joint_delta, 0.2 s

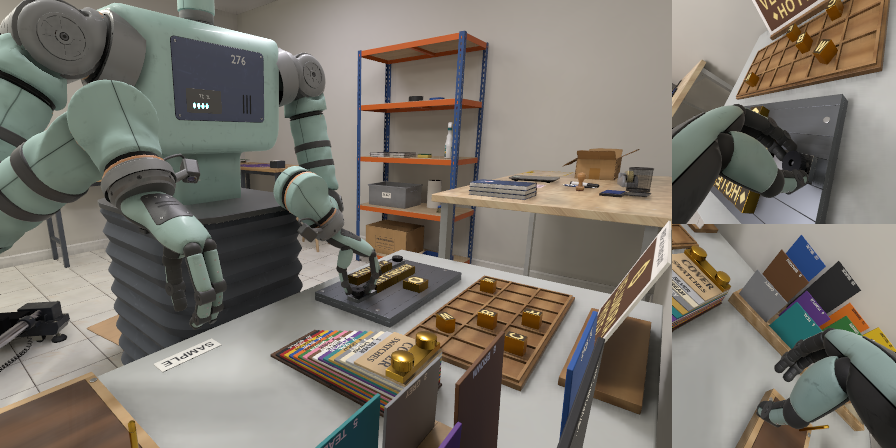R joints 6 34 -11 135 56 -111 68, 381 -251 142, 0 0 -100, 100 0 0, 33, tips 12 16 104, 18 62 105, 4 62 105. L joints 12 8 -50 112 44 -161 163, 322 94 38, 0 0 -100, -62 -78 0, 20, tips 13 -23 105, 20 -56 105, 5 -56 105. Torso joints 318. Base. Camera 714 -420 303, -64 74 -22, 76 65 0

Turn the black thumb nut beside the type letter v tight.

R500500499499499500500501t500500500i500500500m500499500 L559616419561483661344484t500499499i500500499m500499500
